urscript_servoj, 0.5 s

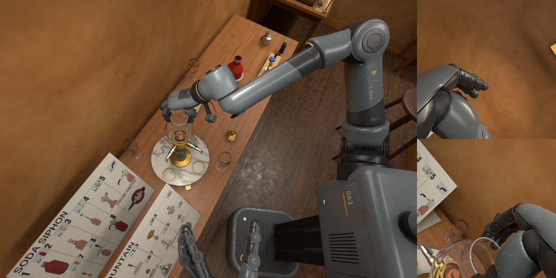R joints -33 142 31 110 97 -39 56, 604 -288 381, -1 0 -100, 100 -7 -1, 49, tips 16 15 124, 27 80 125, 6 80 124, -13 40 60. L joints 31 49 7 130 -114 49 -77, 477 56 616, 20 -98 7, -98 -20 -2, 96, tips 17 13 122, 29 -106 123, 6 -107 125, -18 -107 121. Torso joints 727. Base. Camera 537 84 1012, -5 -44 -90, -99 -10 10
servoj([-0.5717, 2.4711, 0.5448, 1.9271, 1.7017, -0.6743, 0.9720]) # right
rq_move(126) # right
set_thumb([0.016, 0.015, 0.124]) # right
set_index([0.027, 0.080, 0.125]) # right
set_middle([0.006, 0.080, 0.124]) # right
set_ring([-0.013, 0.040, 0.060]) # right
servoj([0.5388, 0.8541, 0.1175, 2.2680, -1.9865, 0.8611, -1.3382]) # left
rq_move(0) # left
set_thumb([0.017, 0.013, 0.122]) # left
set_index([0.029, -0.106, 0.123]) # left
set_middle([0.006, -0.107, 0.125]) # left
set_ring([-0.018, -0.107, 0.121]) # left
set_torso([0.727])
set_base([0.000, 0.000, 0.0000])

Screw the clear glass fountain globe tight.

servoj([-0.7847, 2.5324, 0.8148, 1.8796, 1.5105, -1.1531, 1.6989]) # right
rq_move(163) # right
set_thumb([0.019, 0.038, 0.119]) # right
set_index([0.026, 0.067, 0.123]) # right
set_middle([0.006, 0.067, 0.122]) # right
set_ring([-0.013, 0.042, 0.057]) # right
servoj([0.5448, 0.8551, 0.1163, 2.2735, -1.9933, 0.8667, -1.3281]) # left
set_base([0.000, 0.000, 0.0001])
